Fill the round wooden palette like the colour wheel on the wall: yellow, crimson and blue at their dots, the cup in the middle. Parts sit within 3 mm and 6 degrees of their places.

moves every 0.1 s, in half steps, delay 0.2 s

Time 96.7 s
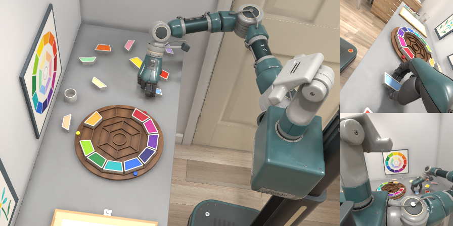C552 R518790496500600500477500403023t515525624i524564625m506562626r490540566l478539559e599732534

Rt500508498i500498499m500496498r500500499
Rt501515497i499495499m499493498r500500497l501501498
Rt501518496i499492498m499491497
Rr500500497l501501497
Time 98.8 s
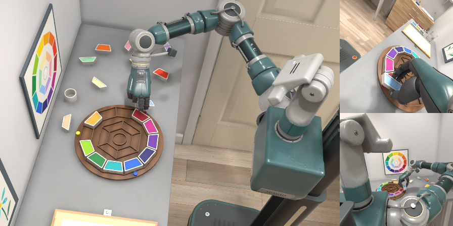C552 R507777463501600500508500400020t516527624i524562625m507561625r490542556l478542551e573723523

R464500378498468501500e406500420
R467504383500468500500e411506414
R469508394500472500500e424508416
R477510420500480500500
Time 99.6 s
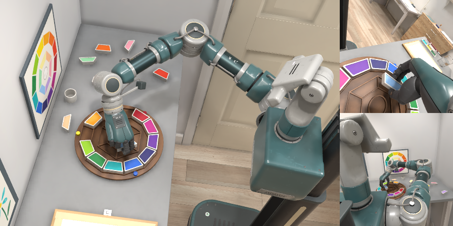C552 R496780426500600500542500409020t516527624i524562625m507561625r490542556l478542551e546724496

hold
R501510497500492500500
R501520497500486500500
R501526497500488500500
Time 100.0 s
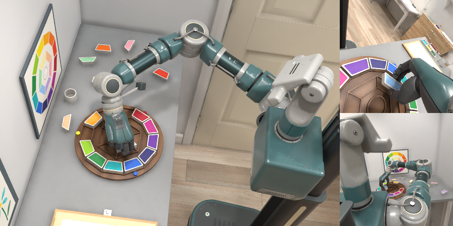C552 R496780426500600500543500410020t516527624i524562625m507561625r490542556l478542551e546724496

R503526498
R503520498
R502514499
hold
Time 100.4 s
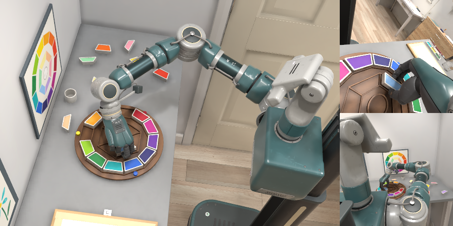C552 R496785426500600500548500412020t516527624i524562625m507561625r490542556l478542551e544727495

hold
hold
R503500498t501513497i499495499m499493497r500501500
Rt500504499i500498500m500497499
Rt500499500i500501500m500501500r500499500
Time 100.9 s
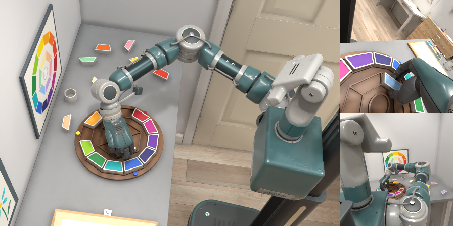C552 R496787426500600500548500412020t516527624i524562625m507561625r490542556l478542551e544728495

R501498497t500499500m500501500r500499500
R501490497t500499500i500502500m500502500
R501480497t500498500i500502500m500502500e500486496
R502466499t500495500i500506500m500507500r500500501l500499501e503476498
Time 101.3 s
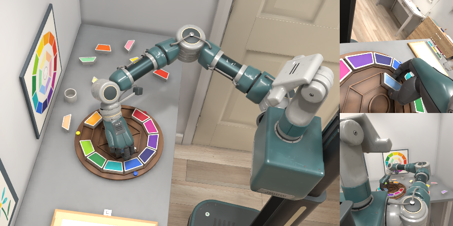C552 R496787426500600500548500412024t516525624i524564625m507563626r490541556l478542551e544728495

R504458502t500490500i500511500m500513500r500499504l500500503
R511462521500508500500t500487500i500515500m500516500l501498505
R518474546502516499500t500492500r500499506l500499503
R528486584502528499500r500500505l501498503e562492577
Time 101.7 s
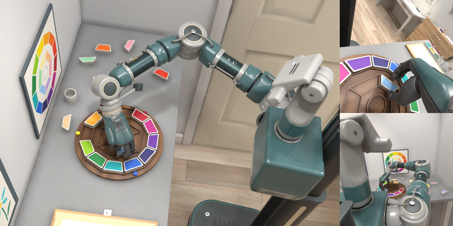C552 R496780427500600500548500412041t515517625i524573625m507573626r490541559l478541553e546723496

R538494611500536500500i500502500r500500504l501498503e582498594
R545500628500542500500l501499503e603500600
R545500633500542500500r500500502e608504590
R545500633500544500500e613510579
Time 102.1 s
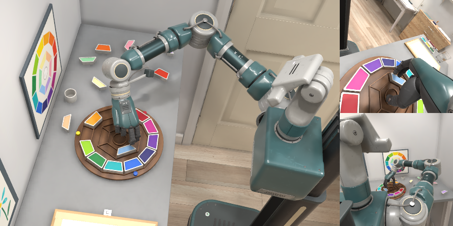C552 R501777442500600500532500405055t515511624i524581625m507581626r490540564l479539557e557722509

R545500633502544499500l500500501e616516568
R545498633502544499500e615522557
R544498634502544499500e612522544
R544500634500544500500e608526535
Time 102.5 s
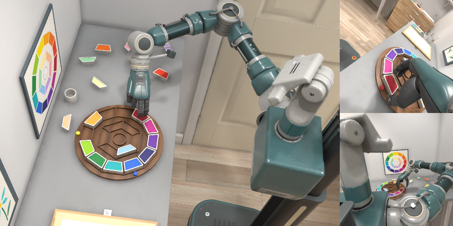C552 R511777474500600500497500400055t515511624i524581625m507581626r490540566l479539559e586725529

R544502634500542500500e602526525
R542510628502540499500
R538518614502538499500
R527518583502528499500
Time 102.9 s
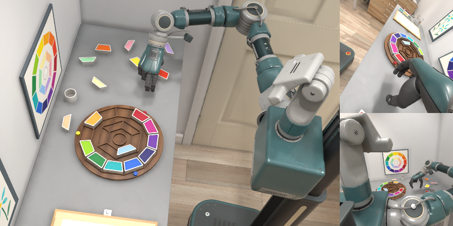C552 R520778502500600499467499406055t515511624i524581625m507581626r490540566l479539560e607730535

R519516552502518499500
R510508522
hold
R501498497501500502500
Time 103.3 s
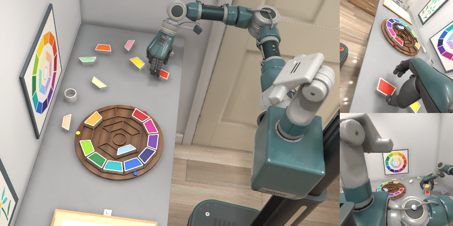C552 R525782518500600499450500413055t515511624i524581625m507581626r490540566l479539560e615734536

hold
hold
hold
hold
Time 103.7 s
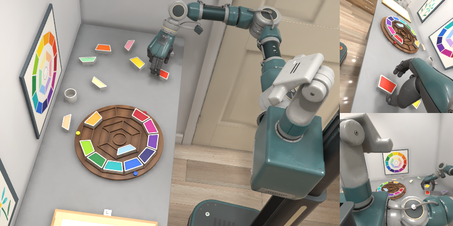C552 R525782519500600500450500414055t515511624i524581625m507581626r490540566l479539560e615734536

R501508497t500505500i500495500m499495500
R501516497
R501524497t500505500i500495500m500495500
R502526496t499504500i500495500m500495500
R502526496t499504500i500495500m500495500
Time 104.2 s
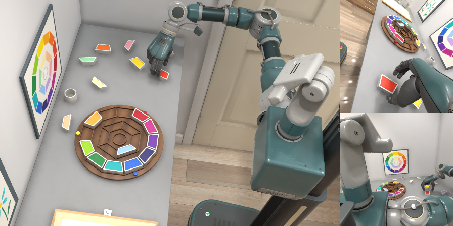C552 R525785519500600500450500414046t516516625i524577625m506576626r490540566l479539560e615735536

R503522498t500504500i500495500m500495500
R502514499t500505500i500495500m500495500
R501510497t500505500i500495500m500495500
R501504497t500505500i500495500m500494500
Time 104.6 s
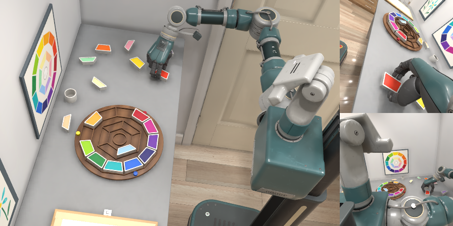C552 R525790519500600500450500413034t515521625i524570625m506570626r490540566l479539560e615735536

Rt500504499i500499499m500498499
Rt501511498i499496499m500496498r500500498l500501498
Rt501517496i499493498m500494497r500500497l501500497
Rt501518495i499492498m500492497r500500497l501501497
Rt501518496i499491498m500491497r500500497l501501497
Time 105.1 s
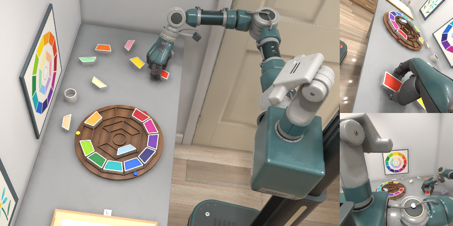C552 R525790519500600500450500413030t515523624i524568625m506568625r490540564l479539558e615735536

Rr500500497
Rr500500497l500500498
Rm499491497r500500497l500500498
hold
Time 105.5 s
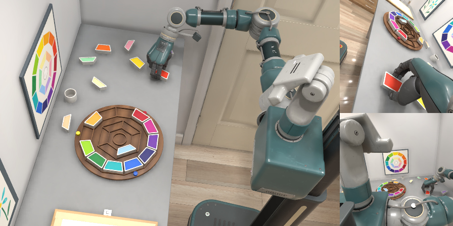C552 R525790519500600500450500413030t515523624i524568625m507568625r490540561l479540555e615735536

Rt502518496r500501497l500501498
hold
hold
R502488496r500501499l500501499
R501478494500504500500
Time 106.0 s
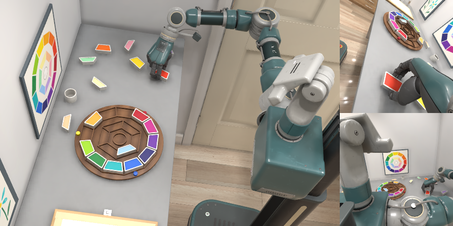C552 R525790519500600500450500413030t515523624i524568625m506568625r490541557l478541552e615735536

R495460484500520500500
R487448473500540500500r499501499
R480448458502560499500
R474460448502576499500
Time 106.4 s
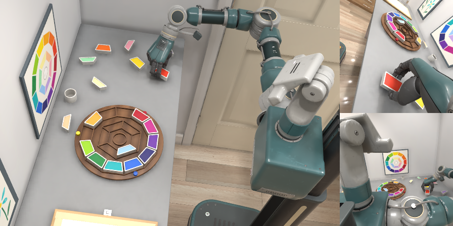C552 R524785517500600500442500418030t515523624i524568625m506568625r490542557l478542551e617735536

R470472443500582500500
R471484445500582500500e493486497
R473492446500580500500
R473496446500580500500
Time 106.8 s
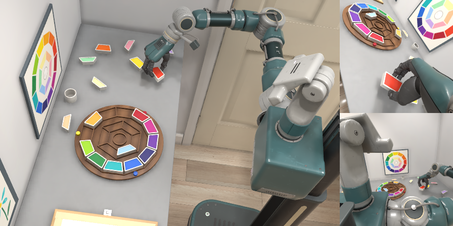C552 R519778508501600500412501452030t515523624i524568625m506568625r490542556l478542551e619735536

R473498446500580500500
R471498447501580502500
R468498447501582502500
R466498441501590502500
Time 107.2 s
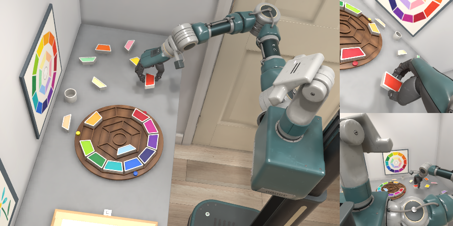C552 R514777498501600500400501505030t515523624i524568625m506568625r490542556l478542551e611730535

R464498437500598500500
R460498431500606500500e341448419
R459500426500612500500e337462396
R461504425502610499500e356466384
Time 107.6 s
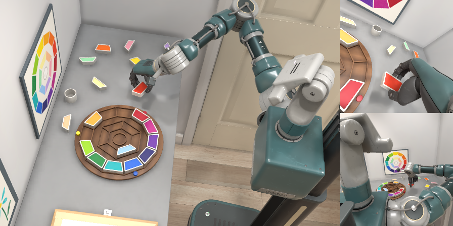C552 R505777484500600500428500569030t515523624i524568625m506568625r490542556l478542551e577718524

R466510432502602499500e385458377
R475508450500576500500e425458398
R485506469501550502500e456482436
R496504486500524500500e480498473
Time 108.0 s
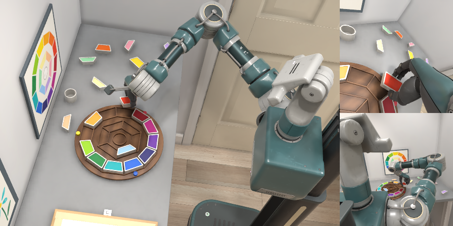C552 R497779470501600500493500600030t515523624i524568625m506568625r490542556l478542551e553709500

hold
hold
R501500497
R501502497
